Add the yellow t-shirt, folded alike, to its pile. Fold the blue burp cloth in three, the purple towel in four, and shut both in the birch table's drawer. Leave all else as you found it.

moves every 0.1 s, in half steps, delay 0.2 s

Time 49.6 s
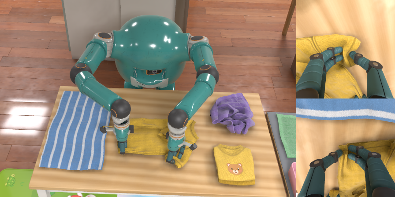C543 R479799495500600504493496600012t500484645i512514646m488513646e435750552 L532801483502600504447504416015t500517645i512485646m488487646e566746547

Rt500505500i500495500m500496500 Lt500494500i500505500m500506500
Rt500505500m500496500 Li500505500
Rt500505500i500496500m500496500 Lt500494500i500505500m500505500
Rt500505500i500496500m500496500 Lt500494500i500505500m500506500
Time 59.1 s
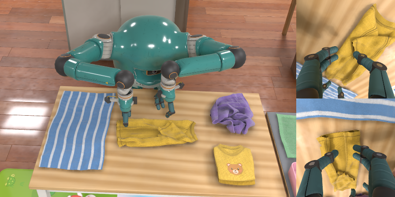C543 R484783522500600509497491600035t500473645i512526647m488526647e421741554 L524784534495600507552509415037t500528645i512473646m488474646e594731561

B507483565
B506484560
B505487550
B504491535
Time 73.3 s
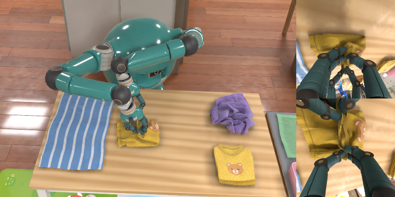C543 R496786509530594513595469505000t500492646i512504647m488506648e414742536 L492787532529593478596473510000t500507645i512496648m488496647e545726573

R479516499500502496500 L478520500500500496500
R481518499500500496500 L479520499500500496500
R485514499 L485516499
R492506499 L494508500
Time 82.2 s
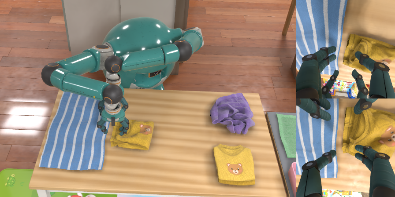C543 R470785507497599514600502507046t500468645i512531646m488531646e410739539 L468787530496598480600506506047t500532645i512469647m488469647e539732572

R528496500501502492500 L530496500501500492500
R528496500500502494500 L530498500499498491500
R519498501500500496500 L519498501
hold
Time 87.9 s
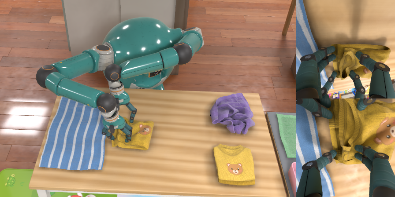C543 R476797508517598513598484488044t500469645i512530646m488530647e403745542 L479798533516597480598482491049t500533645i512467646m488467647e539735570

R504506500500502496500t500504500i500496500m500495500e499494504 L507502498500500496500t500495500i500504500m500505500
R505506498500502496500t500504500i500496500m500495500 L507502498500500496500t500495500i500504501m500505500
R506504500500500494500i500496500m500495500 L505502498500500494500t500495500i500504501m500505500
R506506500502500494500t500503500i500496500m500495500 L505502498500500494500t500495500i500504501m500505500
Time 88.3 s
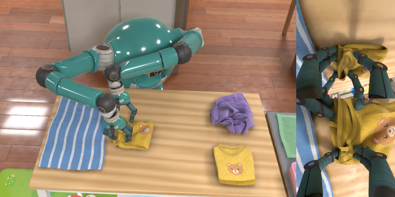C543 R477797508520597513597481488034t500474645i512525646m488525646e403745542 L480799533519596480597479491039t500528645i512472646m488473647e539735570

R506506500500500494500t500503500i500496500m500495500 L507502498500500494500t500495500i500505500m500505500
R507506498501500492500t500503501i500496500 L507502498500498494500t500495500i500505500m500505500
R506506500502500490500t500503501i500496500m500496500 L507502498499498491500t500495500i500505500m500505500
R506506500500502489500t500503501i500496501m500496501 L507502498499500491500t500495500i500505500m500505500
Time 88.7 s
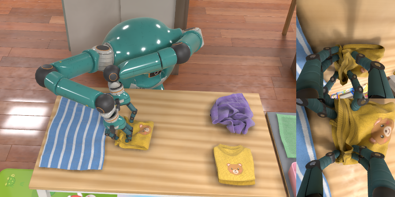C543 R478797508525596512596477488026t500477645i512521646m488520646e402745542 L481799533523595480596475491028t500522645i512477646m488478647e537735571

R506506500500502489500t500504500i500496500m500496500 L504502500499500491500t500495500i500504500m500505500
R507506498500500489500t500504500i500496500m500495500 L507502498499498491500t500495500i500504500m500505500
R504506500502500490500i500495500m500494500 L507502498499498491500t500495500i500504500m500505500
R504506500500500494500t500503501i500495500 L505502498501500492500t500495500i500504500m500505500
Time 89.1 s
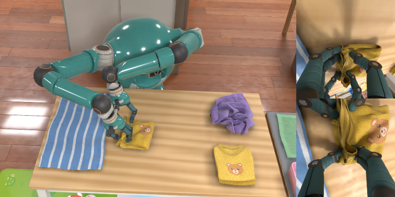C543 R480797508532594512594469487018t500482645i512517647m488517647e400745544 L483799533529593480595469492017t500517646i512482646m488483647e535735572

Rt500503501i500495500m500494500 L503502499500500494500t500494500i500504501m500506500
R502506501501500498500t500504500i500495500m500493499 Lt500494499i500505500m500506499
Rt500499500i500494500m500497499 L503502499501500498500t500493499i500505500m500507499
Ri500494500 Lt500497499i500506499m500507499
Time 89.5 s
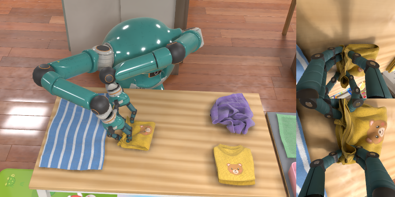C543 R480797508536593512593465487013t500484646i512512647m488516648e399746545 L484799532534592480593464493010t500513646i512486647m488487647e532736572

Rt500499500i500493500 L500502500t500498499i500506499m500507499
Ri500492499 Li500507499m500502499
Ri500492499
Rt500506498i500492496m500493497 Li500507500
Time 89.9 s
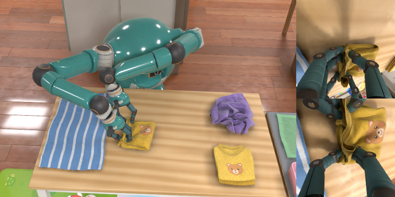C543 R480797508537592512593465487012t500483645i512509648m488516648e399746545 L484799532535592480593463493008t500514647i512489647m488489648e532736572

Rt500519492i500483491m500483493 Li500507499
Rt500530484i500474485m500474488 Li500508499
Rt500532481i500473483m500472486 Lt500495498i500505498m500503499
Lt500483492i500513493m500512495
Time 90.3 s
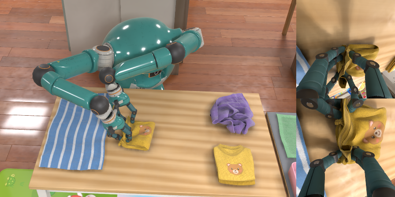C543 R481797508537592512593465487007t500485645i512505647m488513646e399746545 L484799532535592480593463493008t500515647i512492648m488488647e532736572

Lt500471484i500523487m500522489
Ri500473484 Lt500464477i500529483m500528485
Lm500526486
hold
hold
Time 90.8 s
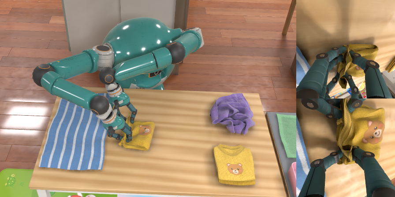C543 R481797508537592512593464487005t500487644i512505647m488513646e399746545 L484799532535592480593463493003t500513646i512494647m488492646e532736572

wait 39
R498498499 L500492500
R498490499 L500484500499500497500
R501484498500500500500m500474487 L503480499
R503480499501500498500 L503478499
R503480499501500498500 L504478500501500498500
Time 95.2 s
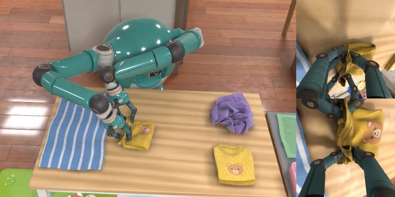C543 R481796508537592512593465487004t500487644i512505647m488512646e399746545 L484797532536591480592462493003t500513646i512494647m488492646e532735573

R504478500499500497500 L504478500
R505476498499500497500 L504476500499498497500
R505476498499500497500 L506476500500498496500
R507474498 L509476499500500496500
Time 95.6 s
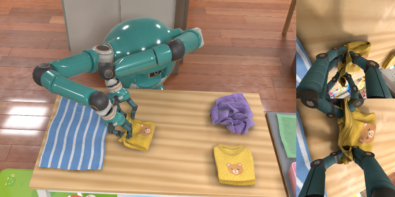C543 R481791508539591512592463487004t500487644i512505647m488512646e399745545 L485792532537591480592461493003t500513646i512494647m488492646e532733574

R509472499501500498500 L511474500
R511472498501502496500 L513470499499502497500
R513472499500504496500 L516470497
R516470497t500529483 L518470498500504496500
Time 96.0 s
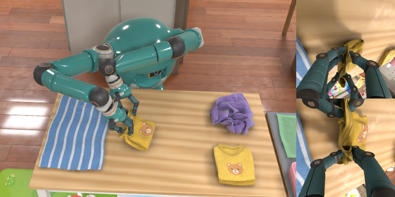C543 R483785507540591512591461487004t500487644i512505647m488512646e400744544 L487786532539590479591459493003t500513646i512494647m488492646e532730575

R516468497499504497500 L520468499
R516470497499504497500 L520470499501504498500
R518472498499504497500e512486496 L522470500501506498500
R518472498499506497500 L522472498500504496500
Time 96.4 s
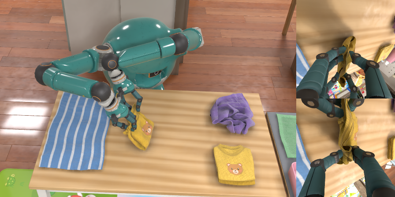C543 R487778507543590510590459484004t500487644i512505647m488512646e402743543 L491779531540589478590457491003t500513646i512494647m488492646e535726576

R516474497501506498500 L522474498500504496500
R516478497501506498500 L520476497499506497500
R516478497499508497500 L522478498499508497500
R516478497499510497500 L525478497499510497500
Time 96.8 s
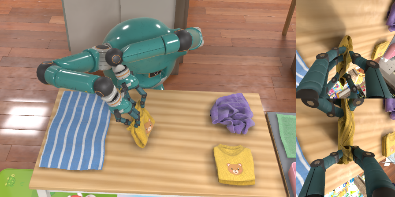C543 R490772507545589509588458481004t500487644i512506647m488512646e404740543 L496773531541588476588455487003t500513646i512494647m488492646e539723577

R514478497499510497500 L523478496499510497500
R514480497499512497500 L526480495499512497500
R514480497499514497500 L526480495501514496500
R513480499499516497500 L528480493501516498500
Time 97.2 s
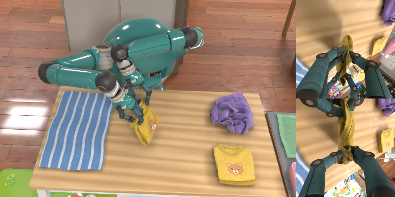C543 R494767506547588504586456475004t500487644i512506647m488512646e406739542 L501768530540587472586454481003t500513646i512494647m488492646e544720577

R513482499499518497500 L528480493499516497500
R513484499499518497500 L528482493499518497500
R515484499499518497500 L529484492499518497500
R515484499499520497500 L531484490499520497500
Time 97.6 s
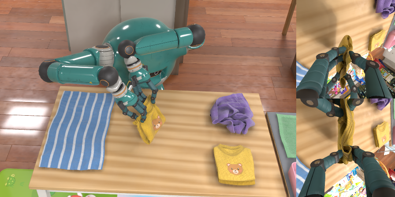C543 R497763505549587498581454464004t500487644i512505647m488511646e407737542 L507764528538586467583452470003t500513646i512494647m488492646e552717578

R513486499501520498500 L529486492499518497500
R507492498500512500500 L517492496501512498500
L505498498
L500500500500500500500
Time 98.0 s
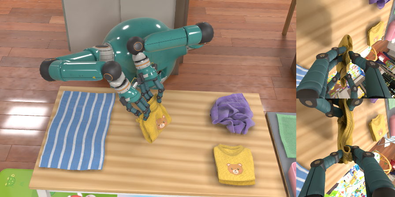C543 R500760505549587491575453453003t500487644i512505647m488511646e408736542 L513761526535586461577451460002t500512646i512494647m488492646e560715579

hold
hold
hold
hold
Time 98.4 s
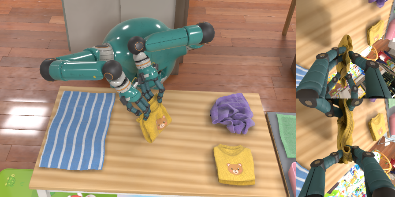C543 R500760505549587490575453453003t500487644i512505647m488511646e409735542 L513761526534586461577451459002t500512646i512494647m488492646e561715579

hold
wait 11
B500501499
B501503498
B502507497
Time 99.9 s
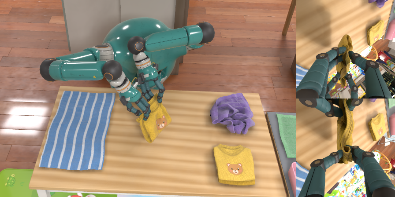C543 R500760505549587490575453453003t500487644i512505647m488511646e409735542 L513761526534586461577451459002t500512646i512494647m488492646e561715579

B502511495
B503514493
B504517491
B505521489
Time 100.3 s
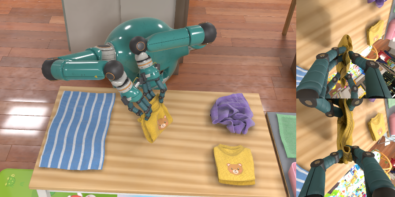C543 R502760505549587490574453452003t500487644i512505647m488511646e410735543 L515761526534586461576451458002t500512646i512494647m488492646e563715579

B506524488
B506527487
B506529486
B507532484
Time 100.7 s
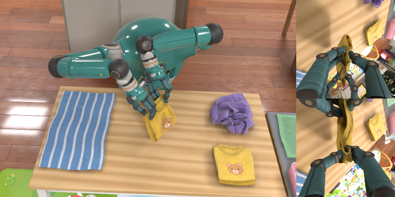C543 R507760506548587488572453450003t500487644i512505647m488510646e416735547 L521761526532586460575451455002t500512646i512494647m488492646e570715577

B508534483
B509535482
B509536482
B509537481
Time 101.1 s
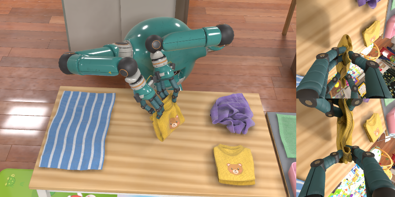C543 R514760508548587486570453446003t500488644i512505647m488510646e425735552 L529761527530586458572451452002t500512645i512494647m488492646e581715576

B509537481
B509538481
B509538481
B509537481
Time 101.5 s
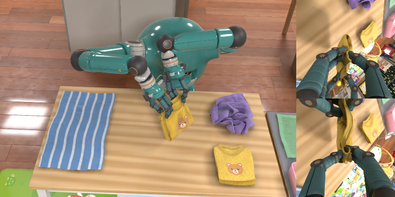C543 R523760508547587483566453442003t500488644i512505647m488510646e436735558 L539761527528586457569451448002t500512645i512494647m488492646e593715572

B509536481
B508535482
B508534483
B508532484
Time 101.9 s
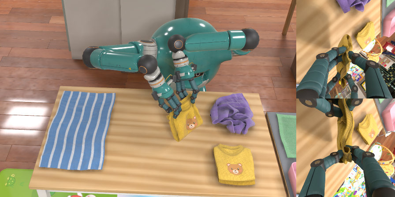C543 R531760508546587480563453438003t500488644i512505647m488510646e448735563 L548761526525586455566451444002t500512645i512494647m488492646e605715568

B507530485
B506526487
B505524488
B505521489
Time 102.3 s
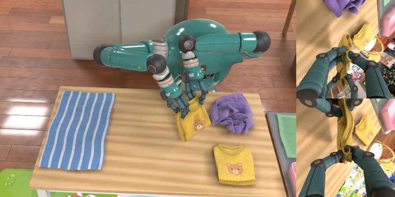C543 R538760508545587478560453435003t500488644i512505647m488510646e458735567 L556761525523586454564451440002t500512645i512494647m488492646e615715564

B504517491
B503514493
B502511495
B502507497
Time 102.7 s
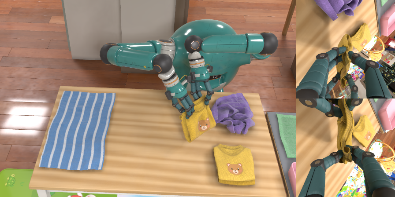C543 R543760508544587477558453434003t500488644i512505647m488510646e465735569 L561761524522586453562451438002t500512645i512494647m488492646e622715561

hold
hold
hold
hold
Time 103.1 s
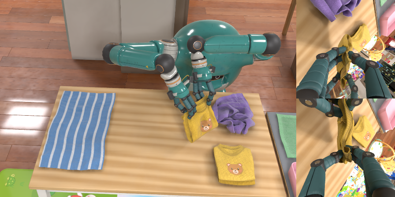C543 R544760508544587476557453433003t500488644i512505647m488510646e468735570 L563761524521586453561451438002t500512645i512494647m488492646e624715560

hold
hold
hold
R500500500
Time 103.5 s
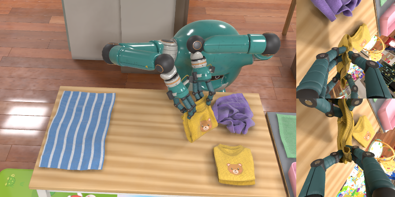C543 R544760508544587476557453433003t500488644i512505647m488510646e467735570 L563761524521586453561451438002t500512645i512494647m488492646e624715560

hold
R506500496498502499500 L507500494498502499500
R512498492496506499500 L518498486497506497500
R519498488497510497500 L527498478497510497500
